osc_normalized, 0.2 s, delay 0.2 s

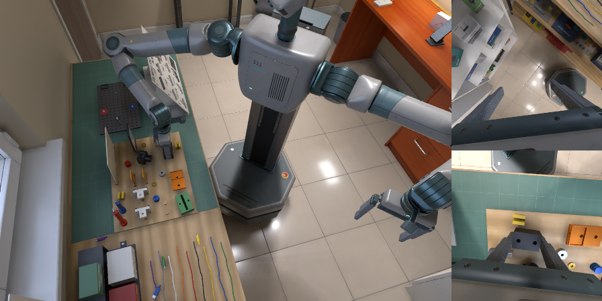R 400 -325 797, 0 0 -100, 77 64 0, 67. L 433 532 1089, 0 0 -100, 0 -100 0, 128. Base. Camera 930 214 1928, -49 -23 -84, -48 87 5

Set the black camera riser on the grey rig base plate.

[0.001, -0.002, 0.149, 0.000, 0.000, 0.000, 0.11, 0.000, 0.000, 0.000, 0.000, 0.000, 0.000, -1.00, 0.000, 0.000, 0.000]
